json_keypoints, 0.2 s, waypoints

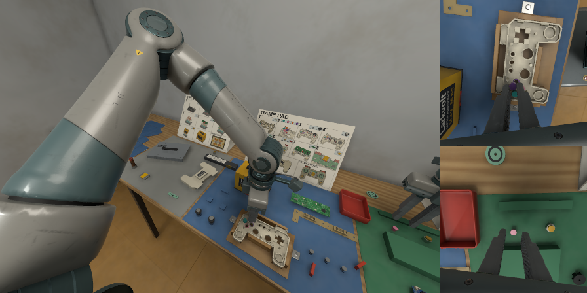R 623 -443 63, 0 1 -100, -33 -95 -1, 28. L 438 36 71, 1 0 -100, -99 -10 -1, 13. Base. Camera 137 32 544, 77 31 -56, 38 -93 0
{"right": {"points": [622.9, -443.6, 183.1, 630.6, -420.1, 63.2, 614.9, -465.5, 62.9]}, "left": {"points": [437.1, 35.9, 191.2, 421.6, 34.1, 71.1, 454.0, 37.5, 71.3]}, "base": [0.0, 0.0, 0.000]}

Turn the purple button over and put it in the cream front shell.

{"right": {"points": [623.4, -443.8, 183.1, 631.0, -420.4, 63.2, 615.4, -465.7, 62.9]}, "left": {"points": [432.1, 39.9, 178.5, 416.9, 38.6, 58.5, 447.0, 41.8, 58.5]}}
